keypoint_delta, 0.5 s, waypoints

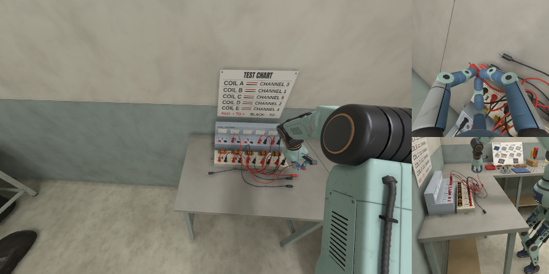R 467 563 422, 49 87 -9, -85 50 17, 7, tips 0 -17 147, 8 1 143, -9 1 143. Base. Camera 691, 0 66 75, 100 0 0

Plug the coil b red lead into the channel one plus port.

R444439561394545520397520523t500503499i484495490m516495490
